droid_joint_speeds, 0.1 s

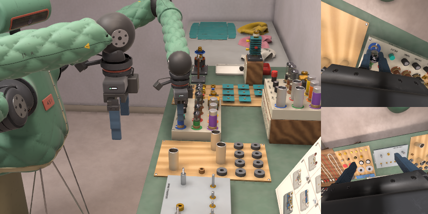R joints 15 118 5 116 124 -96 25, 507 -539 347, 0 0 -100, 0 100 0, 110. L joints 113 33 -108 120 -76 76 -92, 624 30 82, 0 0 -100, -10 99 0, 22. Torso joints 489. Base. Camera 676 -1408 793, -8 90 -42, 100 7 -3

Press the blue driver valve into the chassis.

[-0.02, 0.00, 0.01, -0.01, 0.00, 0.01, -0.01, 0.00, -0.04, -0.01, -0.02, -0.01, -0.05, -0.02, 0.01, 1.00, -0.001, 0.000, 0.000, 0.00]
